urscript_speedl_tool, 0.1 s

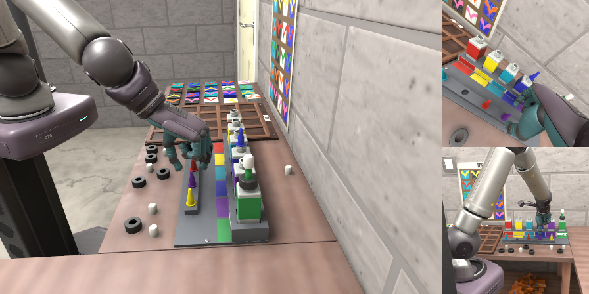R -70 307 509, 0 100 0, 100 0 4, 20, tips 15 22 124, 15 72 126, 6 43 74, -10 40 66, -21 39 60. Base. Camera 370, -2 47 88, 100 4 0

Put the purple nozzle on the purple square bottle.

speedl(in_tool([0.001, -0.001, 0.080, 0.00, 0.00, 0.00]), a=5)
rq_move(222)
set_thumb([0.000, 0.000, 0.000])
set_index([0.000, 0.000, 0.000])
set_middle([0.000, 0.000, 0.000])
set_ring([0.000, 0.000, 0.000])
set_little([0.000, 0.000, 0.000])
set_base([0.000, 0.000, 0.00])
